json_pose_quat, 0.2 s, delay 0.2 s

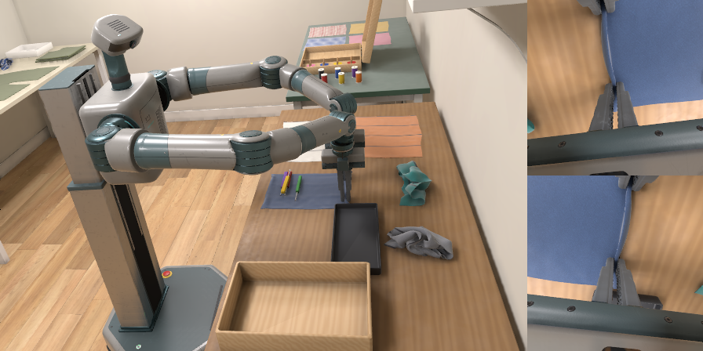R 725 -80 13, 0 0 -100, 100 -6 0, 7. L 734 48 13, 0 0 -100, -100 6 0, 7. Base. Camera 711 -1421 895, -15 85 -50, 99 10 -13
{"right": {"position": [0.725, -0.080, 0.013], "rotation": [0.000, -0.727, -0.687, -0.003], "gripper": 0.007}, "left": {"position": [0.734, 0.048, 0.013], "rotation": [0.000, 0.685, -0.728, 0.003], "gripper": 0.007}, "base": [0.000, 0.000, 0.000]}

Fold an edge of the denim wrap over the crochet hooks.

{"right": {"position": [0.725, -0.081, 0.019], "rotation": [0.000, -0.726, -0.687, -0.002], "gripper": 0.032}, "left": {"position": [0.735, 0.048, 0.017], "rotation": [0.001, 0.685, -0.728, 0.001], "gripper": 0.032}}
